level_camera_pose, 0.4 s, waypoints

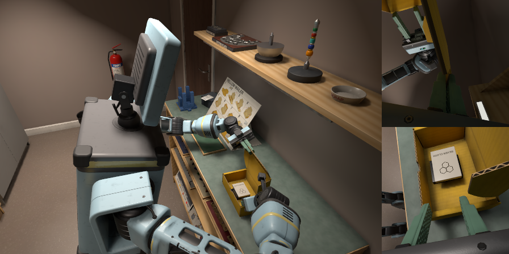R 210 772 616, -15 77 61, 97 0 24, 44. L 237 651 788, 26 1 -97, 86 -46 23, 2. Base. Camera 848, -2 55 83, 100 3 0
R552693404485577561597500524044 L559663447526501403586454523002 B500500500

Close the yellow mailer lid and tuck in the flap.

R552697404484579560597501524044 L557666446526501404550414513000
